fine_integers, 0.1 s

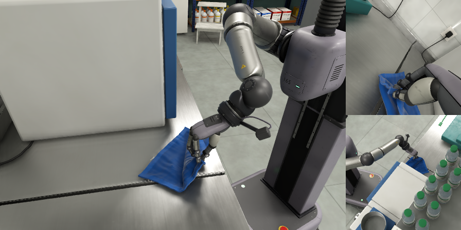R 581 132 978, 17 3 -99, 93 -35 15, 0, tips 13 32 105, 19 42 106, 3 42 105, -11 39 102. Camera 846 498 1437, -37 -71 -60, -88 47 0
58141,13195,97785,25080,17518,2393,0,1254,3250,10481,1873,4233,10554,260,4170,10486,-1091,3870,10178

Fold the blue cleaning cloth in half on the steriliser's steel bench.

62168,11489,99257,24359,16753,3812,0,1678,6193,8947,1538,2511,9678,395,3387,10081,-1087,3852,10169
